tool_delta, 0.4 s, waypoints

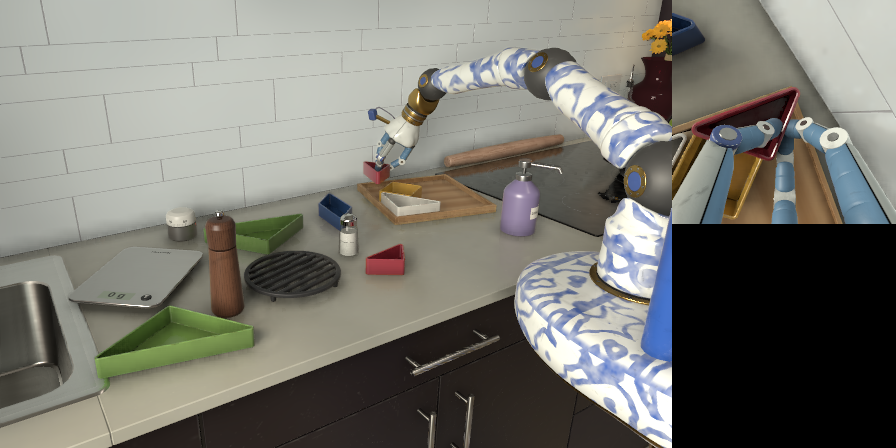R 114 423 1428, -46 86 22, 50 5 86, 0, tips 0 -10 145, 5 4 145, -4 4 145. Base. Camera 500, 0 38 92, 100 1 0

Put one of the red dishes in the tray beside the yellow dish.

R475501536500500502532t500525482i470482472m529482471
